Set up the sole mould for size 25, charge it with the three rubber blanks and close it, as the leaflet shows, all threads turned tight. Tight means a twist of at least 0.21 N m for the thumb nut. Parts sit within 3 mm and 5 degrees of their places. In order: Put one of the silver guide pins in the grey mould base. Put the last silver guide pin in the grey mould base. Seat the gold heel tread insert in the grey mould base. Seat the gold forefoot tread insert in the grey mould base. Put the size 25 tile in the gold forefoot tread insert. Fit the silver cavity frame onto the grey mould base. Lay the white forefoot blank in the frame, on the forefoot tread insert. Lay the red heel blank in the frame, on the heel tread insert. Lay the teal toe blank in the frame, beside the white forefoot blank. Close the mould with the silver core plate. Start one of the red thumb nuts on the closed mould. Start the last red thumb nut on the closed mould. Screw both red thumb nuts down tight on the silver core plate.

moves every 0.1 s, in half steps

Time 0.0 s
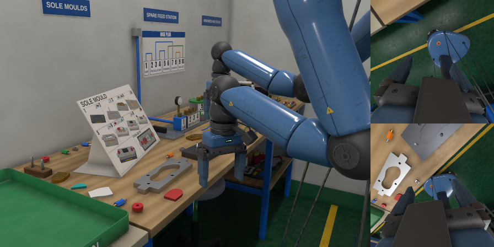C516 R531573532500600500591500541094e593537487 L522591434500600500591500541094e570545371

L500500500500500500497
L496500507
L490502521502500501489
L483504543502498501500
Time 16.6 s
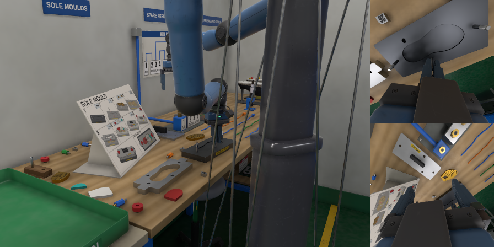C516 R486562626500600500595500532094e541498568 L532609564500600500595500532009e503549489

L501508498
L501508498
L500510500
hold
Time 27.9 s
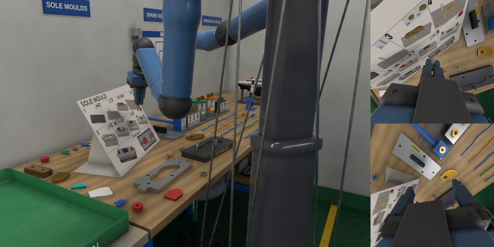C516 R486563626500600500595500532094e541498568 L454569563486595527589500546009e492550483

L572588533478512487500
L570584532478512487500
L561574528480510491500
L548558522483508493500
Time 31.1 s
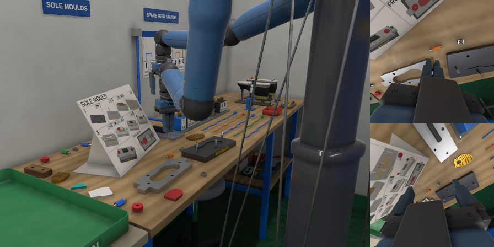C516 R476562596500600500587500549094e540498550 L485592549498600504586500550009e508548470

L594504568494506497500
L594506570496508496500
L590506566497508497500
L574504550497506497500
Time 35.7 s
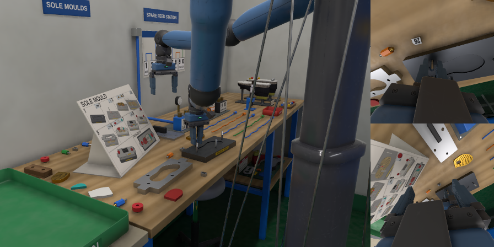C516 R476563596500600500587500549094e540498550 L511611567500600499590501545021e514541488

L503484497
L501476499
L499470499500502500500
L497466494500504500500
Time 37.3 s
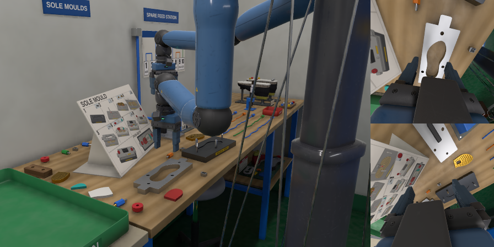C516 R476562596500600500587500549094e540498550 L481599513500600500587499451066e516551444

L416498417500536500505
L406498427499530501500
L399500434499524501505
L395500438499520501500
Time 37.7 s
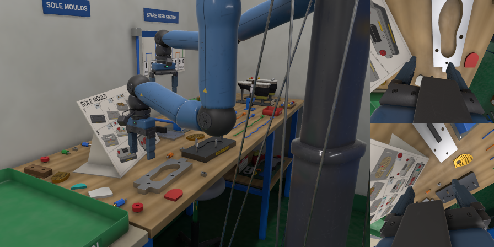C516 R476562596500600500587500549094e540498550 L463599498501600500576499435076e519551443

L390500439500518503505
L390498439499518501500
L390498442499520501504
L392500452499524501500
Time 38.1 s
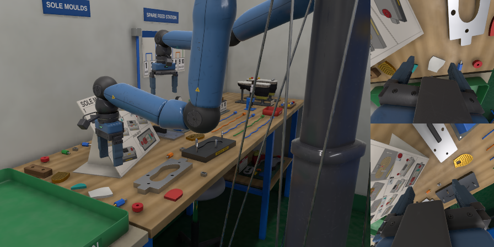C516 R476563596500600500587500549094e540498550 L437598484501600500563500422085e510551450

L393500468499530501500
L393502490500538503500
L395504513500546503500
L399506540499554501500
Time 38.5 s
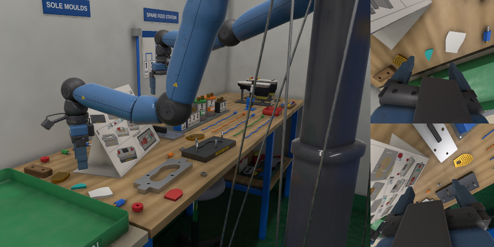C516 R476562596500600500587500549094e540498550 L417599482501600500541500409085e492548456

L403510558499560501503
L410514563500558500500
L422522557501552501500
L441532546501542501500
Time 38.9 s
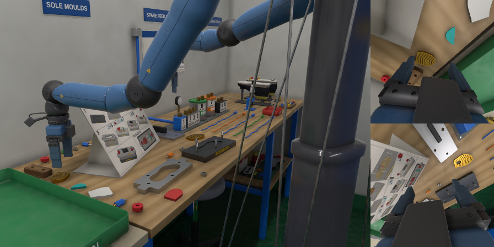C516 R475563596500600500587500549094e540498550 L396604496501600499495499400087e471538465

L459540532501530501500
L476540518500516503500
L490536510500506503500
L499526504
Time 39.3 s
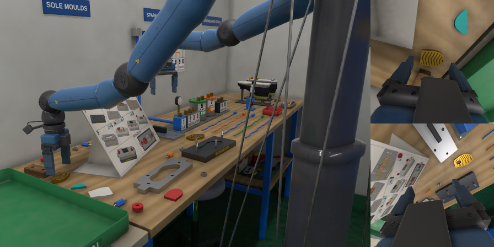C516 R475563596500600500587500549094e540498550 L391612499500600499484499401088e462530470

L500516500
L500506500
L500502500
hold
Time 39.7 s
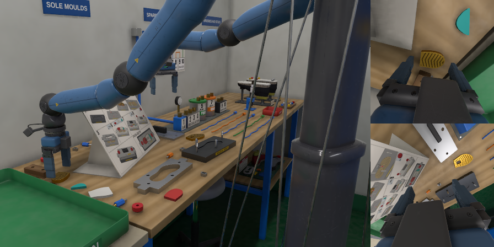C516 R476563596500600500587500549094e540498550 L391614499500600499484499401088e461530470

hold
L500510500
L500522497501500499500
L500524497
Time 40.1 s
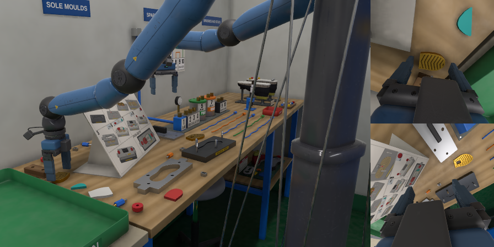C516 R476563596500600500587500549094e540498550 L391617499501600500484500401088e460528470

L499520499
L500512500
hold
hold
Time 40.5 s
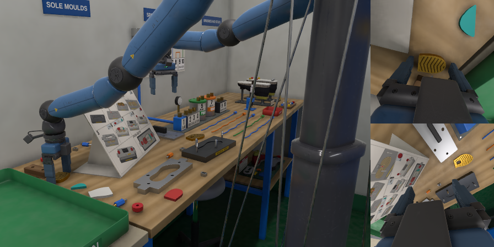C516 R475563596500600500587500549094e540498550 L391620499501600500484500401088e458527471

L500498500501500501463
hold
hold
hold
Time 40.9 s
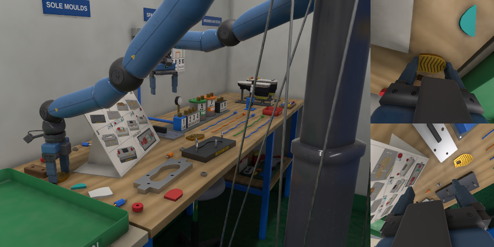C516 R476563596500600500587500549094e540498550 L391619499500600501484501401065e458527471

L501500499
hold
hold
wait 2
L501492499
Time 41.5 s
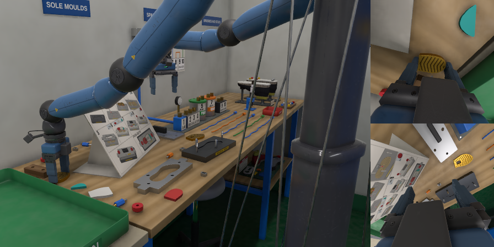C516 R476563596500600500587500549094e540498550 L391619499500600500484500401065e458527471

L501482499
L499464501
L500450500
L509436492500494500500
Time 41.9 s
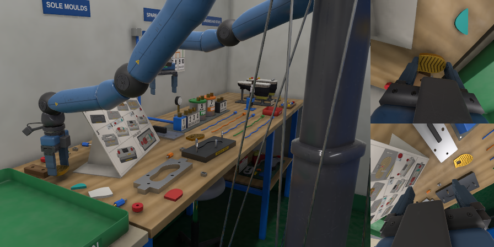C516 R475563596500600500587500549094e540498550 L391611499500600501485501401065e462531469

L521430482500486500500
L539436471499476499500
L554446461499468499500
L574460458500462500500
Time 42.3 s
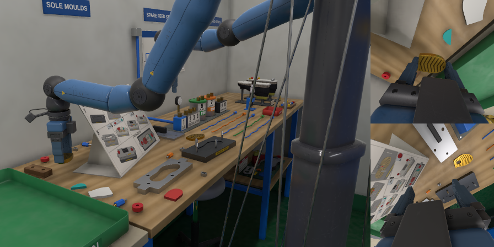C516 R475563596500600500587500549094e540498550 L401598492500600500505500400065e473539463

L594470462500462500500
L606478477499472499500
L613480496499484499500
L613482516500498500500
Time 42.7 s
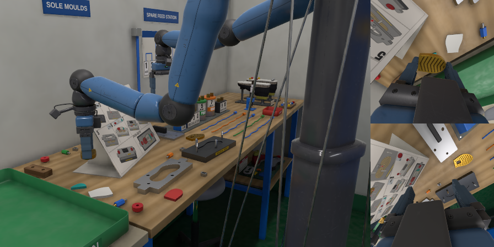C516 R476562596500600500587500549094e540498550 L424593488499600500522500402065e494548456

L611484531501508499500
L607488549500516497500
L602494562499522499500
L597500570500526500500
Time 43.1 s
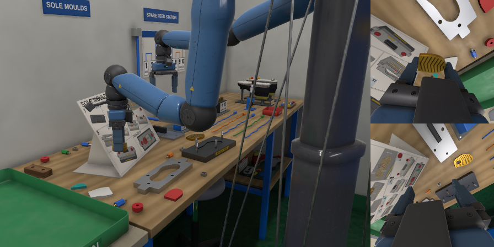C516 R476563596500600500587500549094e540498550 L447591499499600499509499400065e508551452

L594506576501526499500
L594510579501526499500
L594512582501528499500
L594512582501528499500
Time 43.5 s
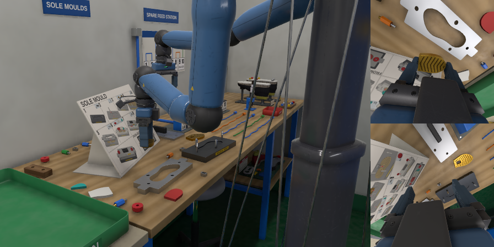C516 R475563596500600500587500549094e540498550 L468593516500600500488500401065e512551451

L594510582501526499500
L594510582501526499500
L594512582501526499500
L594512582501528499500
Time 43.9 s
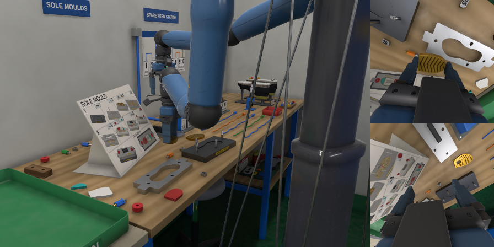C516 R475563596500600500587500549094e540498550 L488596534500600500469500405065e511550457

L595512580501528499500
L597510582501526499500
L594510582501526499500
L587510575501524499500
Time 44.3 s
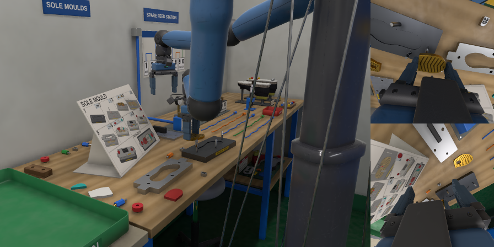C516 R476563596500600500587500549094e540498550 L508598551500600500451500413065e513548470

L577510565501522499500
L562512552501518499500
L543516539500512500500
L525522523500506500500
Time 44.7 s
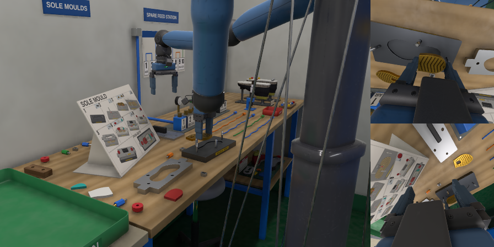C516 R476563596500600500587500549094e540498550 L519602560500600499442500419065e516545481

L511528509
L504532501501502499500
L500530500
L500522500
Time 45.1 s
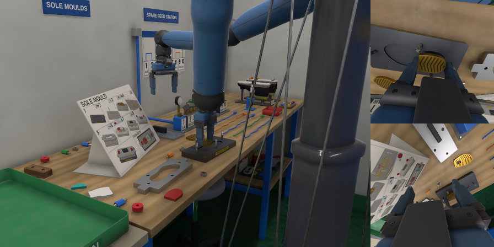C516 R475563596500600500587500549094e540498550 L520609561501600500440500420065e516544482

L500514500
hold
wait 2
L501498499
hold
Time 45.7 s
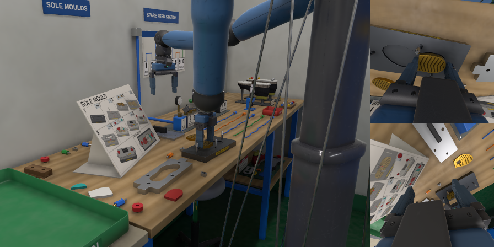C516 R476563596500600500587500549094e540498550 L520611562501600500440500420065e516544482

hold
L499498499
L497502500501498501500
L496504501
L497506500
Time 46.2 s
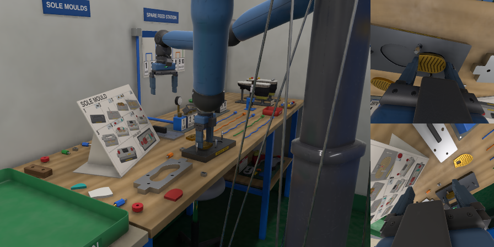C516 R476563596500600500587500549094e540498550 L520612562500600500441500419065e516544482

L499506499
L501506499
L501506499
L500506500
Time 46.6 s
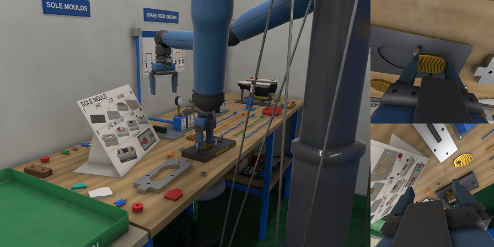C516 R476563596500600500587500549094e540498550 L520613562500600500441500419065e516544482

L500506500
L500506500
hold
hold
L501502499500500500510
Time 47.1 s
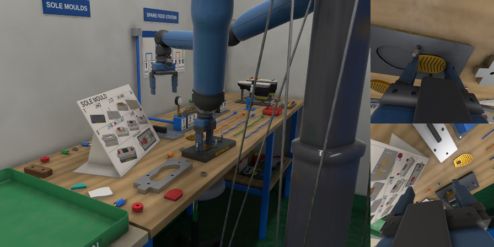C516 R476563596500600500587500549094e540498550 L520615562500600500441500419065e516544482

L501502499500500500504
R503500500500498500500
R513506504500492500500 L499494499
R528514509500484500496 L499484496
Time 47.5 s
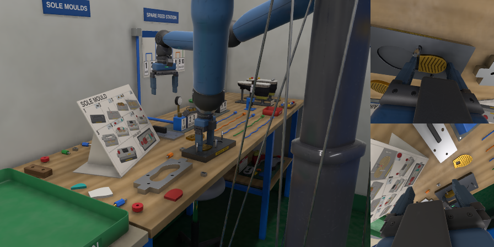C516 R477563597500600500586500551094e541499550 L520614562500600500441500419069e516544483

R552528516500470500500 L500468497
R576540524500456500493 L501456499
R594548531500446500500 L500454500
R600552534500442500497 L501456501
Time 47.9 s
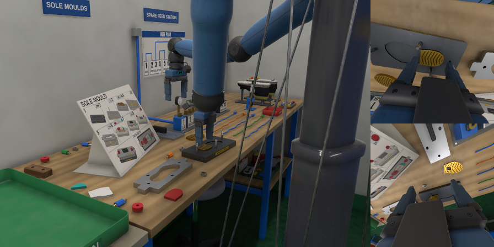C516 R492571602500600500566500575087e553514549 L520606561500600501441501419069e516544481

R594552534500444500500 L501468501
R584544529500450500500 L500482500
R559532521499464499500
R535520510499478499500
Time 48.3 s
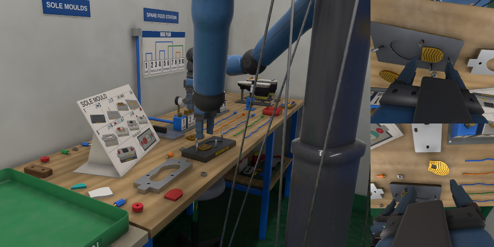C516 R510581608500600499535501594084e564524549 L520601562500600501441500419069e516544481

R516508504501490499500
R504502501 L500500500
hold
hold
